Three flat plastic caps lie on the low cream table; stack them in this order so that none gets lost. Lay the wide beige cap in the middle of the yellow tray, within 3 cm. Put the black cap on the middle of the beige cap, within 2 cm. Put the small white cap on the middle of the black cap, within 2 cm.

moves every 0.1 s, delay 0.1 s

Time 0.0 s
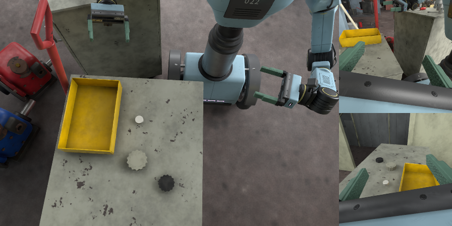C572 R450675374513507401404476486110e463624482 L579683339407508537538520591110e659714380

hold
R501501493501500500500
R504502483503500500500
R506505471506499499500e485518494
R509509462508499499500e479530491
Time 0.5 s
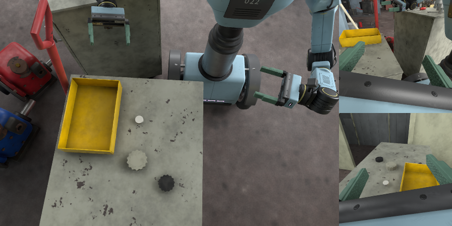C572 R451676367513512402404477484110e459628480 L579683339407508537538520591110e659713380

R509514456510500500500e473539484
R510517454511500500500e469541475
R509519454511499499500
R509521454512499499500e465524454
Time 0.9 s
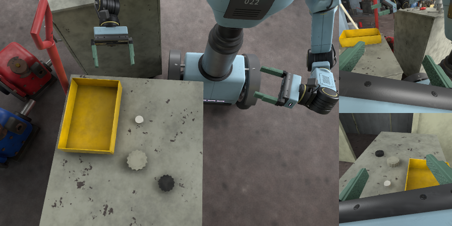C572 R455683347514526405404481480110e446644470 L579683340407508537538520591110e659714380

R509523454512500499500e466517449
R509524455511500500500e470511443
R509525455511500500500e474505441
R509525456511500499500e480503438
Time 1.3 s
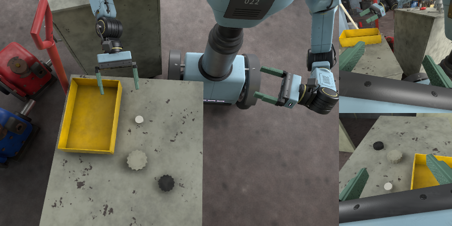C572 R459693327515542410404486477110e433649445 L579683339407508537537520591110e659714380

R509527457512500499500
R509528458512500499500
R509529458511499500500
R508529459511499500500
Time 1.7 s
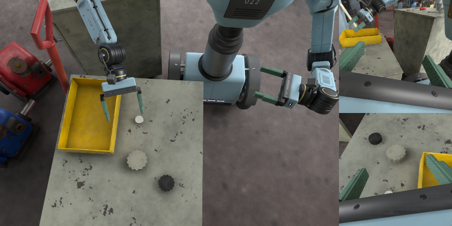C572 R463705308517556419404491474110e428649418 L579683339407508537537520591110e659714380

R509529459511500499500
R509530460511500499500
R508531462511500500500e515496443
R507530464510500500500e520497444
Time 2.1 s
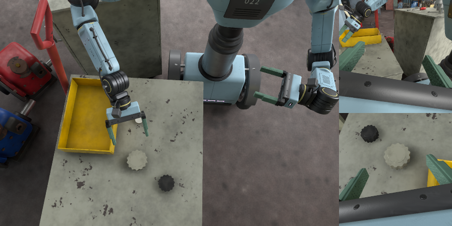C572 R467719291518569430404497473110e433649392 L579683339407508537537520591110e659714380

R506526471508500500500
R504523481505500500500
R502514489502500500500
hold
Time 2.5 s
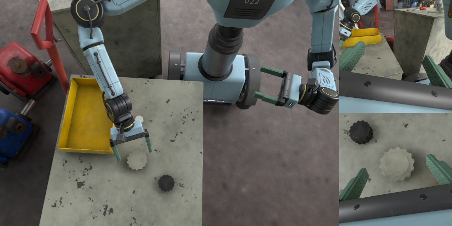C572 R469728282518574435404500472110e439649379 L579683339407508537538520591110e659713380

R500501500
hold
hold
R501506496
R503517491
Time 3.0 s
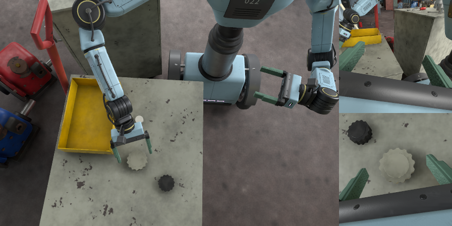C572 R469728281518574435404500472110e441650377 L579683339407508537538520591110e659713380

R504521491
R503518494
R501510497
R501504498
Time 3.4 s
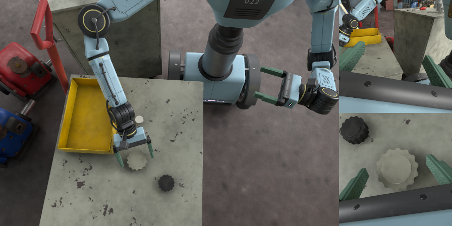C572 R470736278518574436404500472110e444654373 L579683339407508537538520591110e659713380

hold
hold
R499500500500500500460
R499500500500500500460
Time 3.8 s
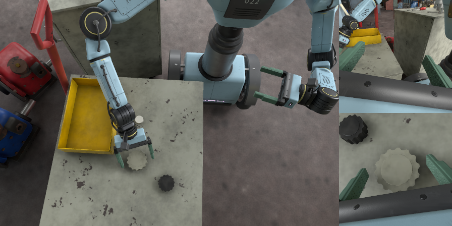C572 R471737277518574435404500472110e444654372 L579683339407508537538520591110e659713380

R500500500500500500460
R500500501500500500460
R500500501500500500460
R500500500500500500490
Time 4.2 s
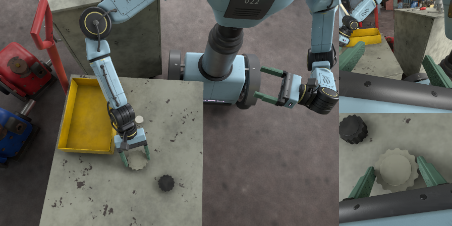C572 R470737278518574435404500472078e444654373 L579683339407508537538520591110e659713380

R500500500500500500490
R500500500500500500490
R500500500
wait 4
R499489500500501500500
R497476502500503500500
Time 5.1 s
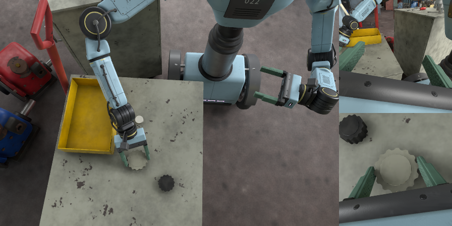C572 R470737278518574436404500472078e444654373 L579683339407508537538520591110e659713380

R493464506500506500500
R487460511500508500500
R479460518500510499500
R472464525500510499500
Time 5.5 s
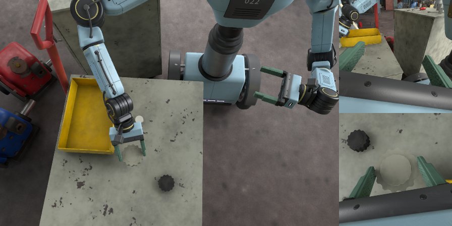C572 R466721281512574434402499482077e439649379 L579683339407508537538520591110e659713380

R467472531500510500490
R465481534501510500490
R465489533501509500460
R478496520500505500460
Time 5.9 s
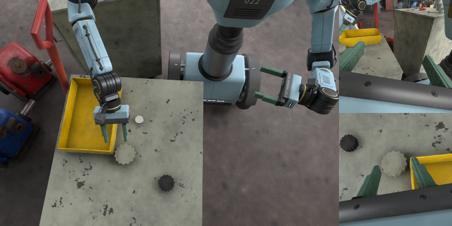C572 R450710296501575433400500499044e430646401 L579683339407508537538520591110e659713380

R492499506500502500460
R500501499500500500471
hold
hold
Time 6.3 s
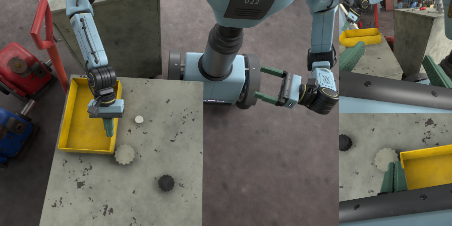C572 R448710298500574433400500500000e430646404 L579683340407508537538520590110e659713380

R500500500
hold
R500500500500500500540
R502500498500503500540
R504501495500506500540
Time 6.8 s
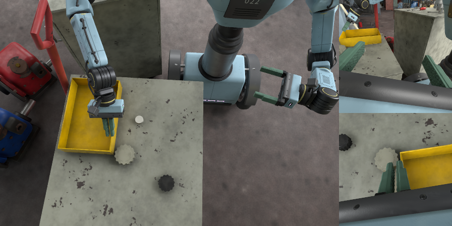C572 R448710298499574433400500502020e430646403 L579683339407508537538520591110e659713380

R507502493500510500540
R509502492500514500540
R510503491499517501540
R510504490499519501540
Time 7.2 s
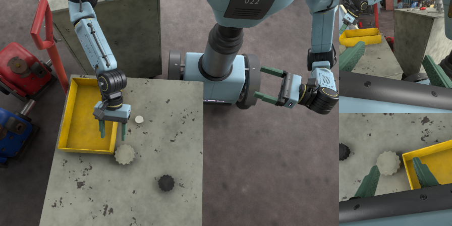C572 R451710295488574434402500518071e431647398 L579683339407508537538520591110e659713380

R511505491500520500532
R511506491500520500500
R510507492499519500500
R509508493499519501500
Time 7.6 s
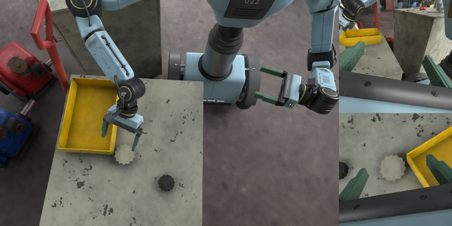C572 R456713291469574440411499545110e436648386 L579683339407508537538520591110e659713380

R508510493500519501500
R509511492500519500500e520505469
R507512494499519500500e520505472
R505512494499519500500e521507474
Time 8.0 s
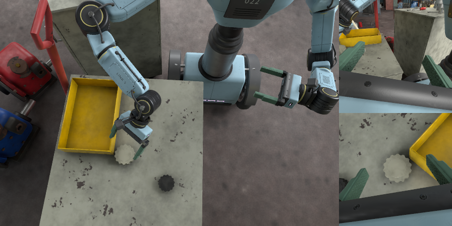C572 R460718288451573452430500571110e445651370 L579683339407508537538520591110e659713380

R503515495500519500500e523510474
R502516496500519501500
R499516498500518501500
R497515498499517500500
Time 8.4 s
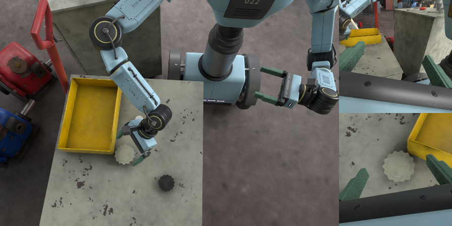C572 R460724286439572467453499588110e455656360 L579683339407508537538520591110e659713380

R496512498499512500500
R497509499500507500500
R498505500500503500500
R499502500500501500500
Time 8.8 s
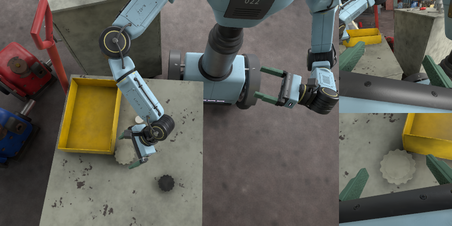C572 R459729285435572475464500593110e459659357 L579683339407508537538520591110e659713380

hold
hold
R496510498
R492520495
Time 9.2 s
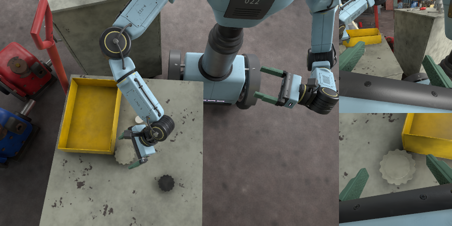C572 R459729285435572475465500593110e459659357 L579683339407508537538520591110e659713380

R493521496
R496514498
R498507499
hold
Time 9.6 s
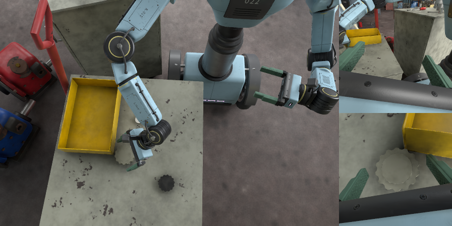C572 R456737284435572475465500594110e462663356 L579683339407508537538520591110e659713380

hold
hold
R500500500500500500460
R500500500500500500460
R500500500500500500460
